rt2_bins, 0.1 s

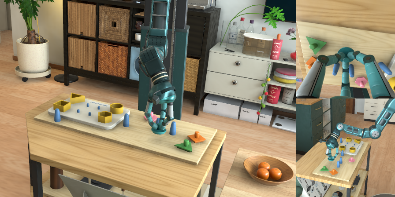R 549 50 72, 8 1 -100, -60 -80 -6, 11, tips 0 -12 152, 13 7 152, -13 7 152. Base. Camera 1721 159 647, -92 -12 -38, -16 98 7

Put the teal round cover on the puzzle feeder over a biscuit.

0 122 121 136 130 114 126 242 128 128 128 128 128 128 128 128 128 128 128 128
